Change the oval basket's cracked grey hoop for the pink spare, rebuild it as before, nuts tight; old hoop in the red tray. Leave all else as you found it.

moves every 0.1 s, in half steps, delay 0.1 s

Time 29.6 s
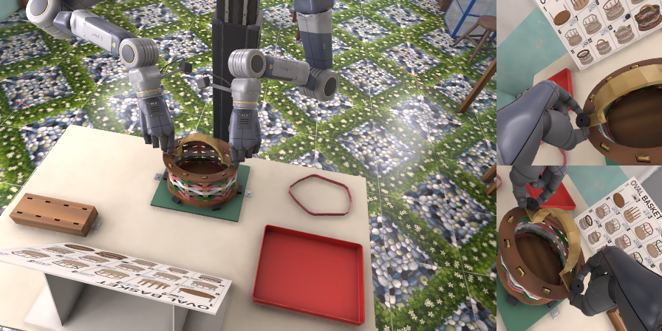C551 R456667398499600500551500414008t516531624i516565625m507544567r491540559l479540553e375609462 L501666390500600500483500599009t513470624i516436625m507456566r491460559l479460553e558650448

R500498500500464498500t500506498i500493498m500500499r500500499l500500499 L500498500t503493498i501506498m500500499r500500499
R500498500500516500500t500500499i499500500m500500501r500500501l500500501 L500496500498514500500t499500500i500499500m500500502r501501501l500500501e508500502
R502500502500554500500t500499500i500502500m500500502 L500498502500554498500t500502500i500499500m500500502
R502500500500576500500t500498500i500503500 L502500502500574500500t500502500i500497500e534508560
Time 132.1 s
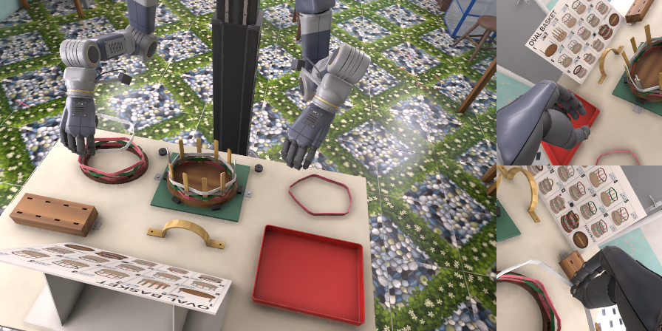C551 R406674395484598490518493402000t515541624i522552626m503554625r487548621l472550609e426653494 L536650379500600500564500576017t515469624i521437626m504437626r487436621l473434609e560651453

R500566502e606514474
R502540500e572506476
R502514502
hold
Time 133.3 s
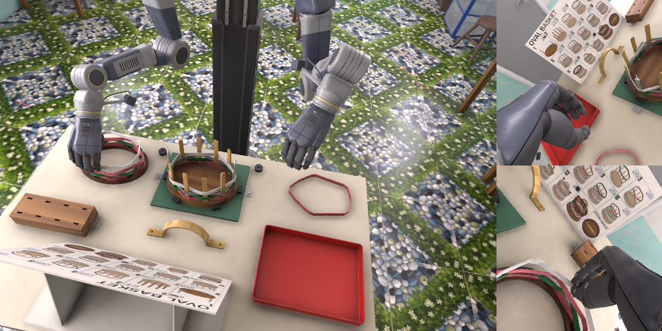C551 R406689395488599491509492401000t515541624i520552626m504554625r487548621l472550609e449654488 L536650379500600500564500576017t515469624i521437626m504437626r487436621l473434609e560651453

Rt501500500i501500500m500499500
R500500502t500499500i500502500m500502500r500502500l500502500
Rt500498500i499503500m500503500r500503500l500503500
Rt500497500i499503500m500504500r500504500l500504500
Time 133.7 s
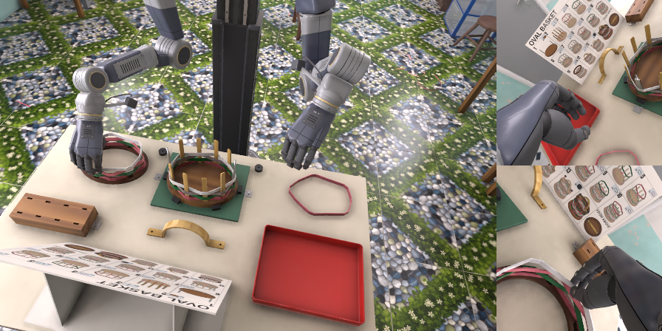C551 R406689395488599491509492401001t515539624i520555626m504556625r487550621l472552609e450654488 L536650380500600500564500576017t515469624i521437626m504437626r487436621l473434609e560651453

Rm500502500r500503500l500503500
Ri500504500r500507500l500507500
Rr500507500l499507500
Rt500499500i501502499m500501500l500506500
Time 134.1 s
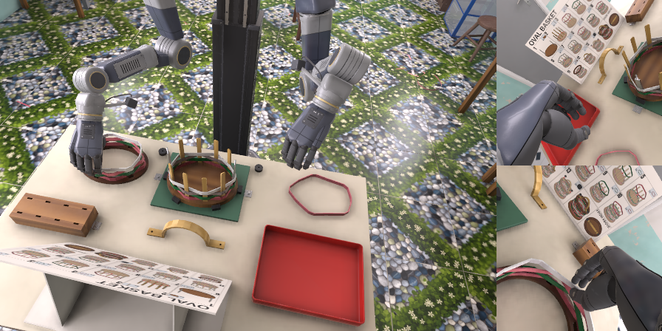C551 R406689395488599491509492401007t515536624i520558626m504558625r487556621l472558609e450654488 L536650379500600500564500576017t515469624i521437626m504437626r487436621l473434609e560651453

hold
R500486502t500495500i501504500m500505500r500506501l501506500
R500464502t500495500l500505500
R500436502
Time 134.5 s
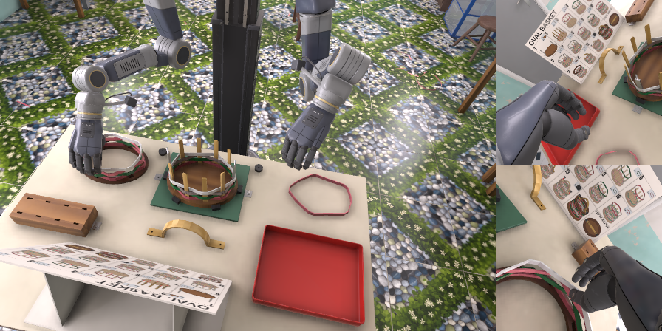C551 R406686395488599491509492401014t515533624i521562626m504561625r487563622l473565609e447654489 L536650379500600500564500576017t515469624i521437626m504437626r487436621l473434609e560651453

R500410502e412500514
R508402500
R522408496
R540430494502508500500
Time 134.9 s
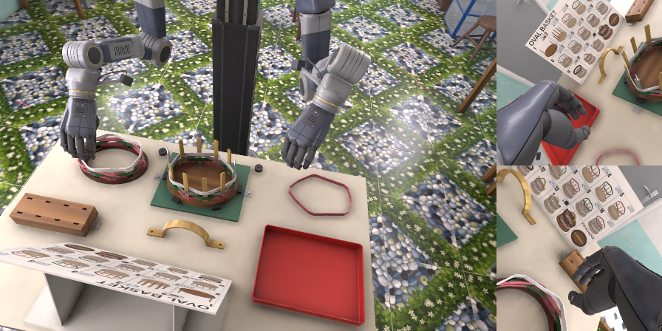C551 R408666395488599490509492401017t515531624i521563626m504563625r487564622l472566609e429654490 L535650380500600500564500576017t515469624i521437626m504437626r487436621l473434609e560651453

R564456488504518500500
R584478482504524502500
R600492478504526502500
R606498476504528502500
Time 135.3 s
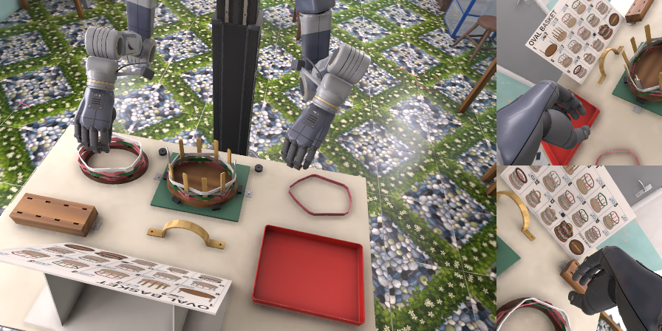C551 R425660391485599496493495400017t515531624i521563626m504563625r487564622l472566609e421652483 L536650380500600500564500577017t515469624i521437626m504437625r487436621l473434609e560651453

R608502476506528500500e460478406
R610502476504526500500e474470388
R610500474504526502500
R604500478504524502500
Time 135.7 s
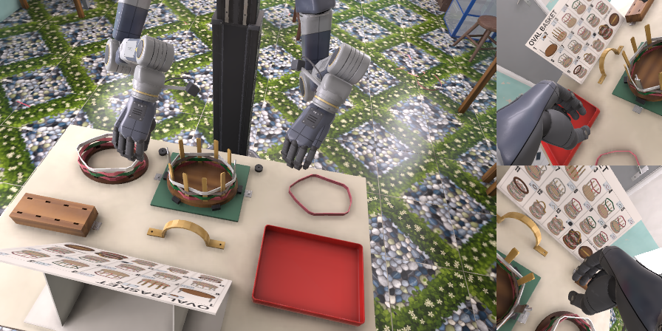C551 R448661385483599503473498404017t515531624i521563626m504563625r487564622l472566609e417646461 L535650379500600500564500576017t515469624i521437626m504437626r487436621l473434609e560651453

R594500482504522500500
R568498488502514498500
R532498496500506498500
hold
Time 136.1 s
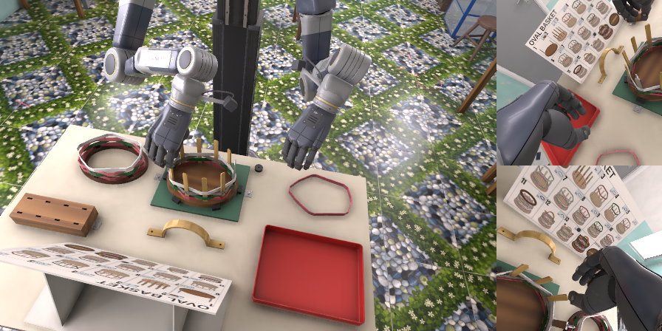C551 R463660382484598507463500407017t515531624i521563626m504563625r487564622l472566609e423642448 L536650379500600500564500576017t515469624i521437626m504437626r487436621l473434609e560651453

hold
hold
hold
R498520502
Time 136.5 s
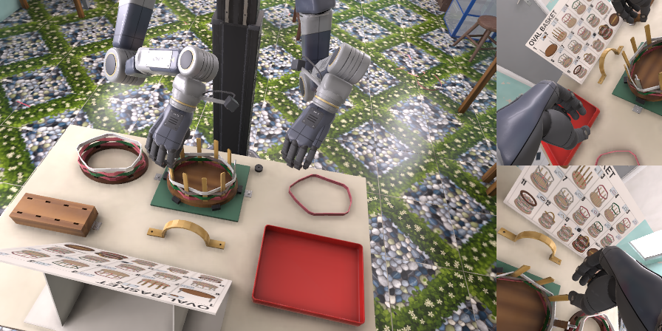C551 R462661382484598507462500407017t515531624i521563626m504563625r487564622l472566609e424642447 L536650380500600500564500576017t515469624i521437626m504437626r487436621l473434609e560651453

R498542502500498500500
R498558502
R498564502e496514528
R498562502
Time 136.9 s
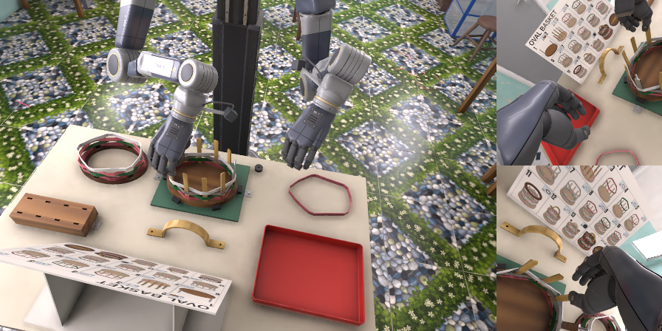C551 R462672382484598507463500407017t515531624i521563626m504563625r487564622l472566609e423645453 L536650380500600500564500576017t515469624i521437626m504437626r487436621l473434609e560651453

R498556502
R500542502
R500530502
R500524502
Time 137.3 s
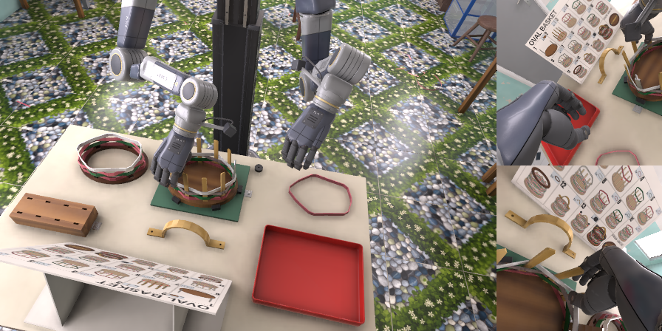C551 R462682382484598507463500407017t515531624i521563626m504563625r487564622l472566609e424647457 L536650379500600500564500576017t515469624i521437626m504437626r487436621l473434609e560651453

R500522504
R498512502
R498502502
hold
